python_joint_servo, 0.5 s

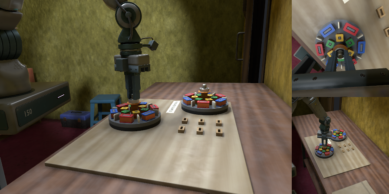R joints 13 27 15 122 -12 33 -39, 476 -6 894, 0 0 -100, 76 -65 0, 17. Torso joints 518. Camera 579 -613 1042, -10 96 -25, 99 9 -5
arm.servo_j([0.233, 0.466, 0.258, 2.127, -0.210, 0.573, -0.680])
arm.gripper.move(0.017)
torso.move(0.518)

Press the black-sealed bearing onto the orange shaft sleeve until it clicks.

arm.servo_j([0.242, 0.458, 0.266, 2.126, -0.201, 0.588, -0.691])
torso.move(0.516)
